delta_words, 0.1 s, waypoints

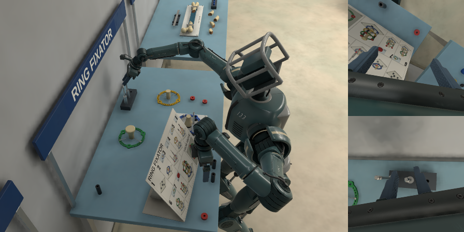R -323 1090 1435, -58 81 -6, -10 0 100, 32. L 81 949 708, 0 100 0, 13 0 -99, 110. Base. Camera 1245, -2 69 72, 100 3 0

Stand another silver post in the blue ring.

R down 31 tipaway 0 close 14 L right 0 B500500500
